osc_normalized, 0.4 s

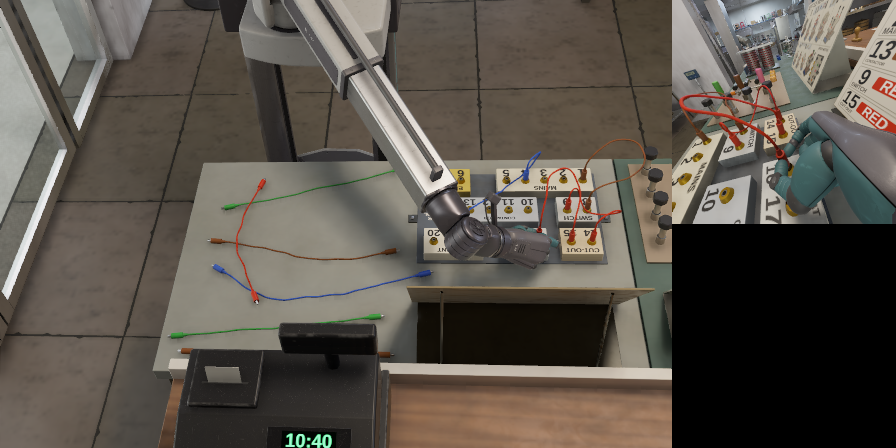R 541 587 44, -74 23 -63, 36 93 -8, 0, tips 19 37 105, 19 57 102, 7 33 70, -8 29 65, -17 31 57. Base. Camera 1724 432 1484, -63 -15 -76, -13 99 -9

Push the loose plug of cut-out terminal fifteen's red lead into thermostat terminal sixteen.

[0.002, -0.002, -0.029, 0.000, 0.000, 0.000, 1.00, 0.002, 0.007, -0.004, 0.000, 0.000, 0.000, 0.000, 0.000, 0.000, 0.000, 0.000, 0.000, 0.000, 0.000, 0.000, 0.000, 0.000, 0.000]
